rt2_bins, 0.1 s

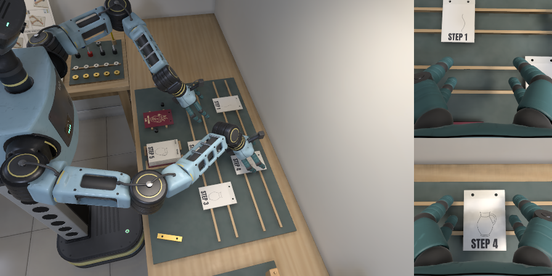R 714 -147 857, 58 0 -82, 0 -100 0, 88, tips 19 -52 131, 19 52 131, -19 52 131, -19 -52 131. L 563 95 891, 57 -1 -82, -1 -100 0, 88, tips 19 53 131, 19 -52 131, -19 -53 131, -19 52 132. Base. Camera 384 -607 1711, 17 55 -82, 97 -23 5

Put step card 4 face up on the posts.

0 128 128 123 128 128 128 53 128 128 128 128 128 128 128 128 128 128 128 128 128 128 128 128 128 128 53 128 128 128 128 128 128 128 128 128 128 128 128 128 128 128
